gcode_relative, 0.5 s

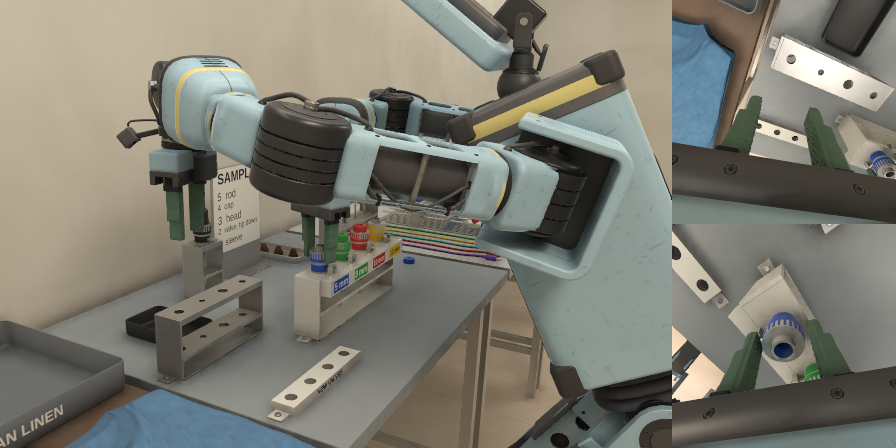R 433 69 153, -1 0 -100, 88 -48 -1, 47. L 557 307 246, 0 0 -100, 1 -100 0, 44. Base. Camera 42 1107 501, 32 -91 -26, -94 -33 2

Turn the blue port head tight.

T1 G91 G1 X0.0 Y0.0 Z0.0 A0.0 B0.0 C-4.9 S29.8
